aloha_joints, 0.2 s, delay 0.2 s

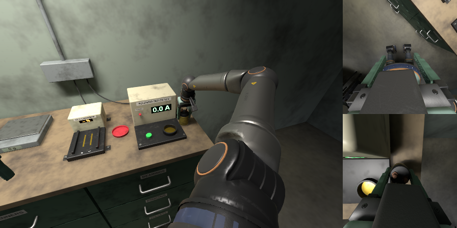R joints 34 102 -58 79 -85 57 -148, 312 -693 870, 15 -21 -97, -77 -64 1, 50. L joints 134 4 -95 80 133 -97 76, 346 -36 1168, 0 0 -100, 0 -100 0, 80. Torso joints 319. Camera 80 -80 1355, 36 -72 -58, -89 -45 0
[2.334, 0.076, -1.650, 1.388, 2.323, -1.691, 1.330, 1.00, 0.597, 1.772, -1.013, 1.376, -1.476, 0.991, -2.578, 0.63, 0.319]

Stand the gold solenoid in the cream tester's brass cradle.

[2.334, 0.079, -1.650, 1.392, 2.323, -1.689, 1.330, 1.00, 0.617, 1.850, -0.910, 1.511, -1.491, 1.104, -2.487, 0.51, 0.319]
